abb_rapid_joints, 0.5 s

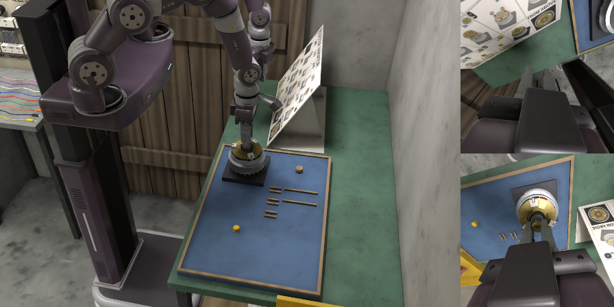R joints -29 42 21 98 0 18 -150, 398 -1 1008, 0 0 -100, 1 100 0, 18. L joints 10 26 29 108 0 18 -45, 387 248 1053, -1 0 -100, -57 -82 1, 22. Torso joints 896. Base. Camera 601 -1057 1849, -18 74 -65, 98 22 -2
T_ROB_R: MoveAbsJ [-29.0,42.4,20.7,98.3,0.3,18.3,-150.5], vmax, fine, tool0;
T_ROB_R: g_MoveTo 18.5;
T_ROB_L: MoveAbsJ [10.1,26.0,28.5,108.2,-0.2,17.7,-44.7], vmax, fine, tool0;
T_ROB_L: g_MoveTo 21.9;
Set_torso [896.0];
Set_base [0.0,0.0,0.0];

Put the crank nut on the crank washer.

T_ROB_R: MoveAbsJ [-28.9,45.1,21.4,96.7,0.3,16.5,-150.5], vmax, fine, tool0;
T_ROB_R: g_MoveTo 10.1;
